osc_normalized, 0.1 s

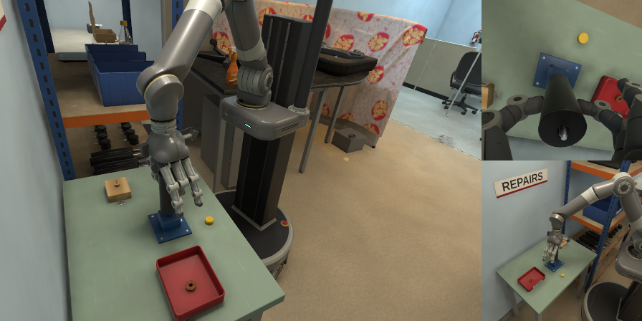R 577 193 145, -1 8 -100, 0 100 8, 42, tips 0 -36 159, 30 94 176, 0 29 160, -30 95 176. Camera 905 732 639, -64 -56 -53, -71 69 12

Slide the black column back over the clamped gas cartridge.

[0.000, 0.001, -0.010, 0.000, 0.000, 0.000, 0.62, 0.000, -0.102, 0.043, 0.000, 0.000, 0.000, 0.000, 0.166, 0.090, 0.000, 0.000, 0.000]
